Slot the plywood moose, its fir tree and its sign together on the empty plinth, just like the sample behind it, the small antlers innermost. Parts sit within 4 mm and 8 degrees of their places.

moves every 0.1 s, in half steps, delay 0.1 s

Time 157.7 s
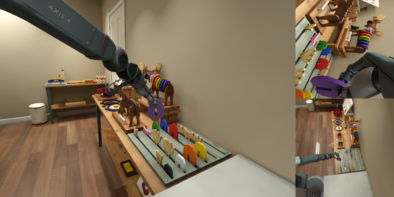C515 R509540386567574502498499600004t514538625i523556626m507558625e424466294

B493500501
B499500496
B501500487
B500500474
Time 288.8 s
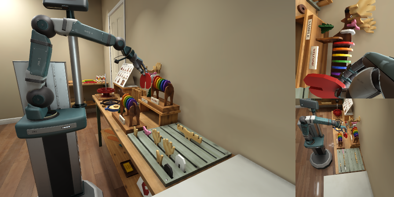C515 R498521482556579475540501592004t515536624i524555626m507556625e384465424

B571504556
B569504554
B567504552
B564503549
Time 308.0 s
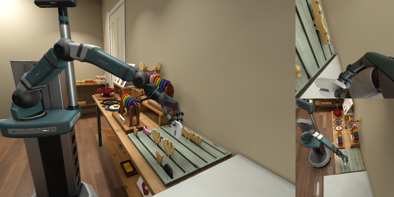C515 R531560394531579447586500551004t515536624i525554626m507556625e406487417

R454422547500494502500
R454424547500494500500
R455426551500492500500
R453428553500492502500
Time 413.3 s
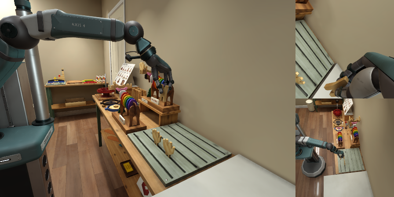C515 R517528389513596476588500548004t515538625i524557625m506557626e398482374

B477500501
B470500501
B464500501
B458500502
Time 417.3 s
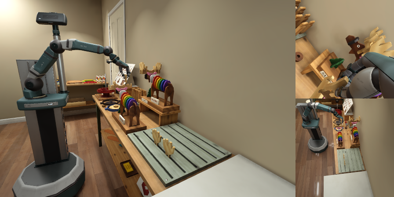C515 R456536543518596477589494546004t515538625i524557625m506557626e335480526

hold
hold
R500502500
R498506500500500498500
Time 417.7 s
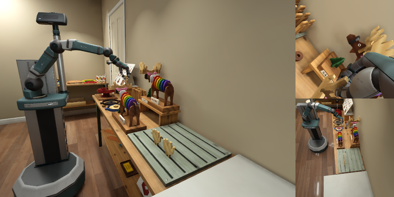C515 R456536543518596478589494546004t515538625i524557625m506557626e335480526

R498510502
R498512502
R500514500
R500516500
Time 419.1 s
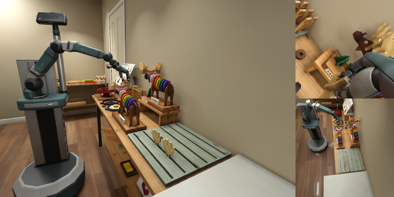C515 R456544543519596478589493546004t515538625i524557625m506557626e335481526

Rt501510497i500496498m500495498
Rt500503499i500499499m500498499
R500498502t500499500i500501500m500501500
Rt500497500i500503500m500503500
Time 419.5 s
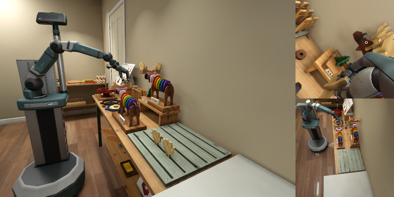C515 R456544543519596478589493546006t515537625i524558625m506558626e335481526

Rt500495500i500505501m500505500
Rt500494499i500505500m500505499
Rt500496499i500501500m500502499
Rt500499500
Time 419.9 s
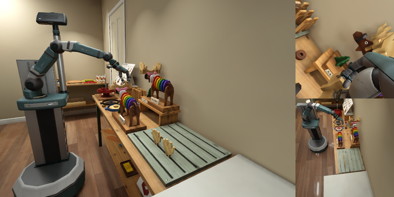C515 R456544543519596478589493546017t515531624i524563625m506563625e335481526

Rm500499500
hold
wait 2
R498496500t500496499i500505500m500504500
R498480500
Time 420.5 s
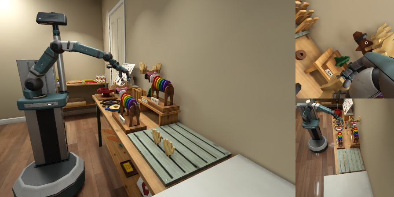C515 R456544543519596478589493546015t515531625i524562625m506562625e335480526

R496460498m500504500
R484448497502504504500i500501500
R467448493505506509500
R451466491505508511500
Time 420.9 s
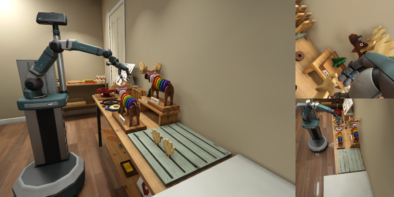C515 R453536543516596479590495544024t515528624i524566625m506566625e332478525

R445490491505510512500
R465500493503506510500
R490500497502502504500
hold
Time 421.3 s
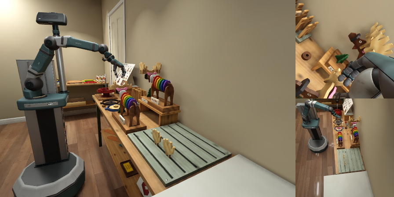C515 R444533541509598481592499540024t515528624i524566625m506567625e327475524

R500500500
hold
B504500501
B510500501
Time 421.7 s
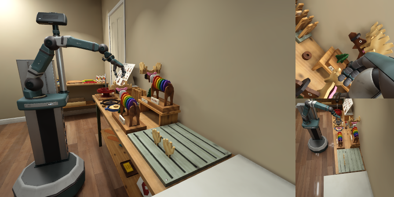C515 R444533541509598481592499539024t515528624i524566625m506567625e327475524

B518500502
B526500502
B533500503
B539500504
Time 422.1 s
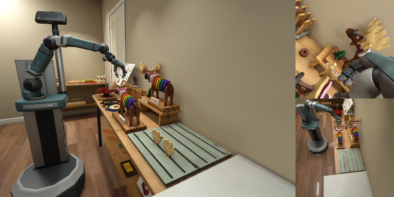C515 R449533532509598481592499540024t515528624i524566625m506567625e331475514

B545500505
B551500505
B556500506
B560500507
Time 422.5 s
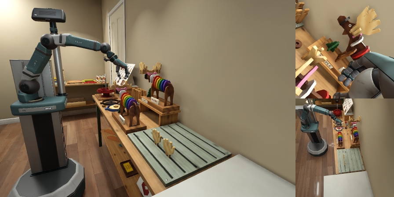C515 R457533515509598481591499541024t515528624i524566625m506567625e340475495

B564501507
B566501507
B569500505
B570500505
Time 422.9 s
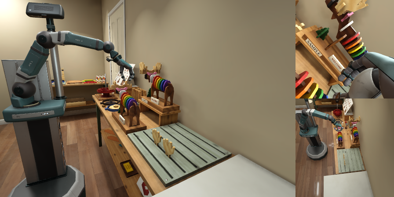C515 R469533492509598481590500543024t515528624i524566625m506567625e353475470

B572501507
B571501508
B570500506
B568500505
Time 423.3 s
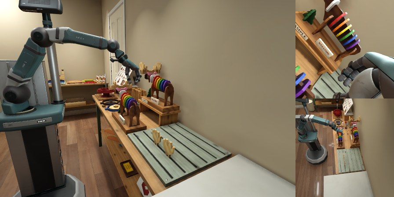C515 R482533467510598482589500545024t515528624i524566625m506567625e366475443

B566501507
B563501507
B559500505
B554500504
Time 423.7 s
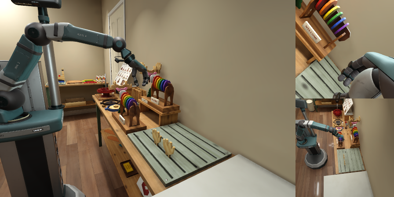C515 R495533445510598482588500547024t515528624i524566625m506567625e379475419

B549500505
B543500505
B536500504
B530500503
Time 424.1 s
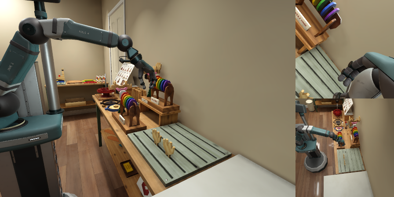C515 R504533430510598482588500548024t515528624i524566625m506567625e388475402

B523500502
B516500502
B508500501
hold
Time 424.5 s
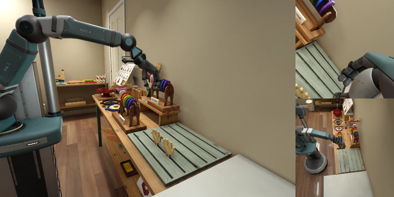C515 R507533425510598482588500548024t515528624i524566625m506567625e392475396

hold
hold
hold
hold
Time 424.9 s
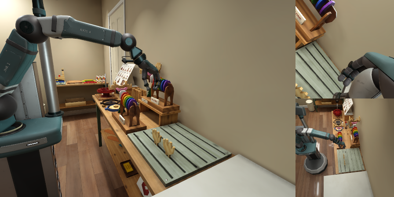C515 R507533425510598482588500548024t515528624i524566625m506567625e392475396

hold
R504522501
R510548502
R516570503
R518582503
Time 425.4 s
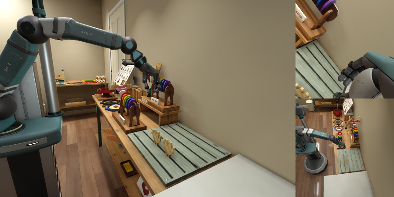C515 R508540425510598482588500548024t515528624i524566625m506567625e395477397

R518588503
R520590504500502500500
R517592505
R517590505
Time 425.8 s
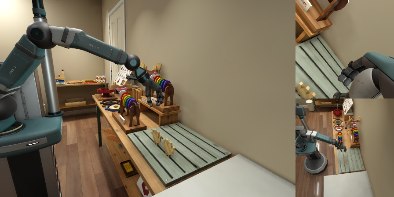C515 R513559426510598482588500548024t515528624i524566625m506567625e402482399

R517588505500500500500
R516584503
R510572502
R504558501
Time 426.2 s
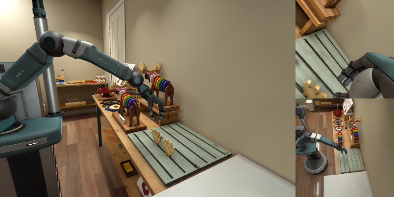C515 R516578427509598482588500548024t515528624i524566625m506567625e410489400

R500532500
R500510500
hold
hold
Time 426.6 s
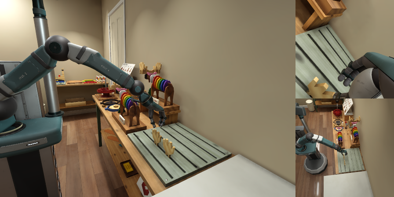C515 R516584427510598482588500548024t515528624i524566625m506567625e412491401

R500520500
R500542498
R500556498
R500558500
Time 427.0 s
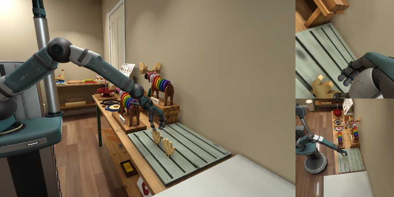C515 R517592427509598482588500548024t515528624i524566625m506567625e414494401

R500550500
R500538500
R498520500
R498506500
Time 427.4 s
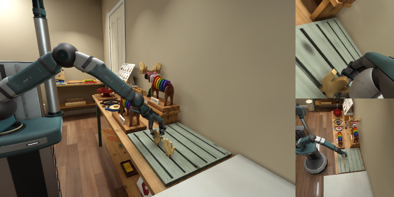C515 R517601427510598482588500548024t515528624i524566625m506567625e417498402

hold
hold
Rt501504501i500495500m500495500
hold
Rt500504500i500495500m500495500
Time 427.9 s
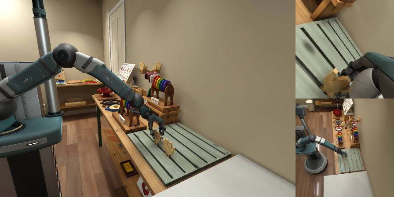C515 R516601427510598482588500548018t515530625i524563625m506563625e417498402

Rt500505500i500495500m500495500
Rt500505500i500495500m500495500
Rt500505500i500494500m500495500
Rt500505500i500494500m500495500
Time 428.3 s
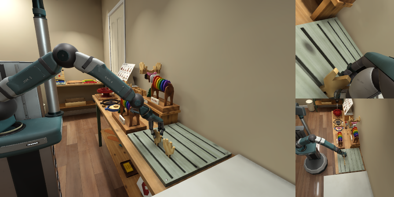C515 R516601427510598482588500548007t515535625i524557626m506557625e417498402

Rt500500499i500499500m500497500
Rt501505498i499498499m500499499
R500500500t501510497i499497498m500498498
Rt501513496i499495498m499497498
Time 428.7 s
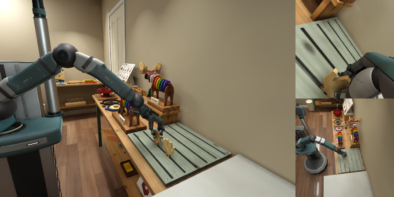C515 R516601427510598482588500548006t515536624i524556626m507556625e417498402

Rm499496498
Rt501510497i498494498m499495498
hold
hold
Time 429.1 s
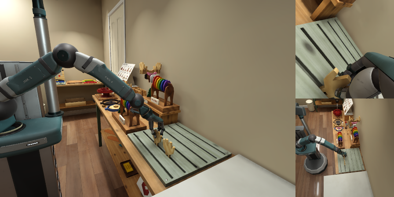C515 R517601427510598482588500548005t515537624i524556626m506556625e417498402

hold
hold
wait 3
R500490500
R500472500
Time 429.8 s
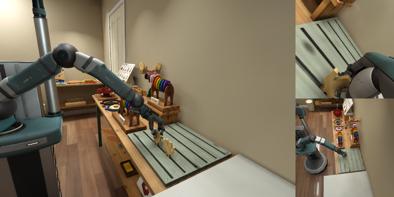C515 R517600427510598482588500548005t515537624i523556626m506556625e417498402

R496452499
R491434496
R483420495
R475414493
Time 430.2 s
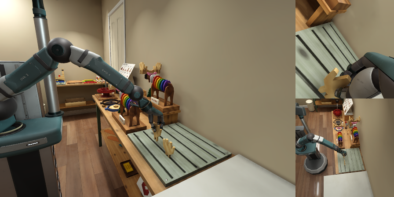C515 R515586426510598482588500548005t515537624i523556626m506556625e411490401

R467410492
R461410490502502500500
R459410490
R459410490
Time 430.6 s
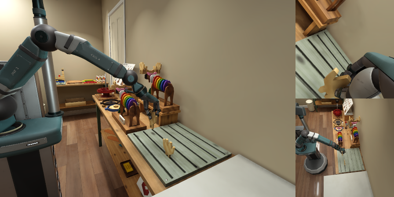C515 R507567424510598483588499547005t515537624i523556626m506556625e399479398

R459412490500500502500
R459412490
R460412488
R460412488
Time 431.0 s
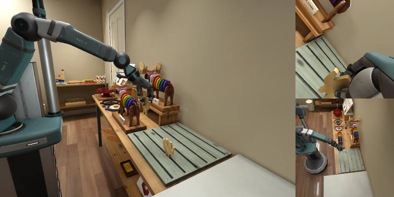C515 R498547422510598483588499547005t515537624i523556626m506556625e386472395

R459412490
R461414490
R463420491t500510497
R467430492500502502500
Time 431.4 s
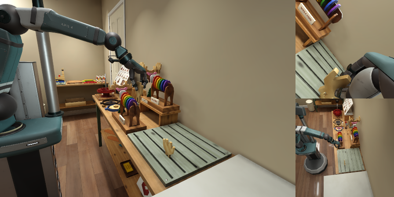C515 R489529420510598483588499547005t515537624i523556626m506556625e374467392

R477450493
R491478496
R500496498500500500500
hold
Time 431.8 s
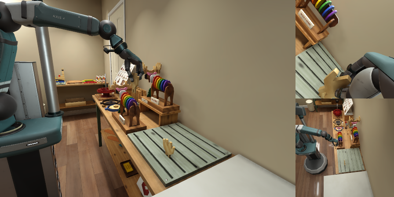C515 R486522419509598483589500546005t514536624i523556626m506556625e371467391

R500500500
B498500500
B492500500
B484500501
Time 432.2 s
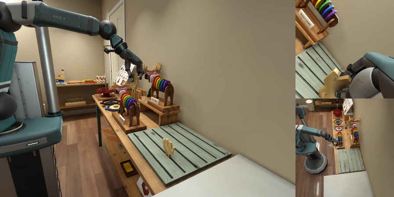C515 R486522420509598483589500546005t514536624i523556626m506556625e371467392

B475500501
B467500501
B460500501
B453500501
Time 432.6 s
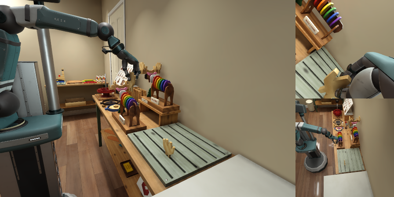C515 R479522433509598483588500547005t514536624i523556626m506556625e364467404

B447500502
B441500502
B437500502
B434500502
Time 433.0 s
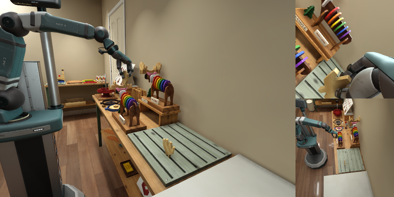C515 R467522456509598483588500547005t514536624i523556626m506556625e352467427

B432500502
B430500502
B431500502
B432500502
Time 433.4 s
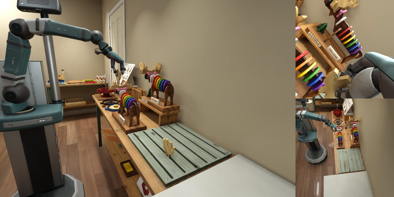C515 R451522483509598483588500548005t514536624i523556626m506556625e337467453

B434500502
B437500502
B440500502
B446500502
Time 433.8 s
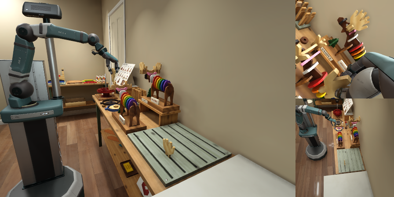C515 R437522508509598483588500548005t514536624i523556626m506556625e323467478

B452500502
B459500501
B466500501
B474500501
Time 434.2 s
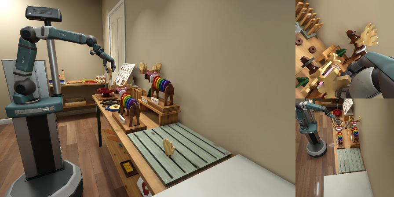C515 R428522525509598483587500548005t514536624i523556626m506556625e314467494

B482500501
B490500500
hold
hold
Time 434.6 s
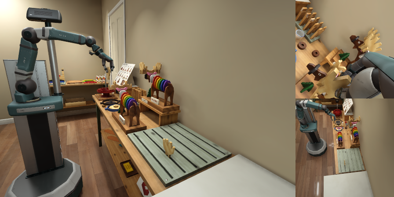C515 R425522530509598483587500549005t514536624i523556626m506556625e311467499

hold
hold
hold
R510516494501502496500
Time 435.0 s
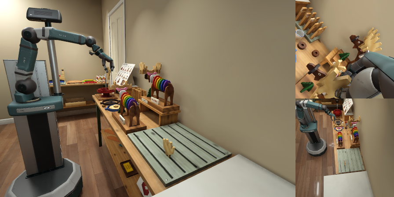C515 R426522530509598483587500549005t514536624i523556626m506556625e311467498

R517534489501504494500
R516540491503504497500
R510536494
R503522497500500498500
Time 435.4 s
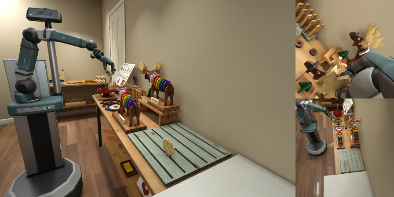C515 R429530528511598484589497546005t514536624i523556626m506556625e313467498

hold
Rm500494497
hold
hold
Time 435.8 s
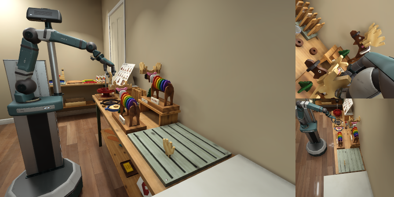C515 R429531528512598484589496546004t514536624i523556625m506556625e313467498

R500502500
R498506500500500498500
R498510500
R498510500
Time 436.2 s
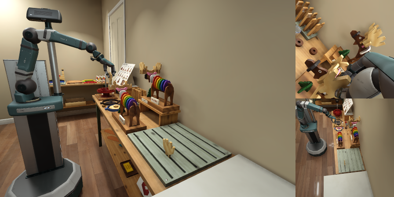C515 R429532528513598484588496546004t514536624i523556625m506556625e313467498

R500514500
R500516500
R500520500
R500524500
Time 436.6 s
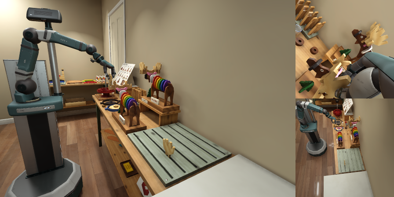C515 R429536528513598484588496546004t514536624i523556625m506556625e314467499

R500522500
R498520500
R500516500
R500516500
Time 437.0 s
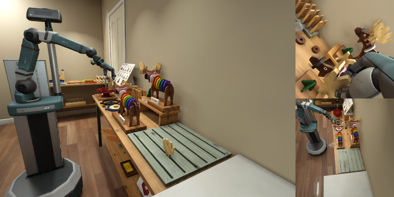C515 R429540528513598484588495546004t514536624i523556625m506556625e315467499

hold
hold
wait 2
R500500500t501507498i500496499m500496498
Rt500503499i500499499m500499499
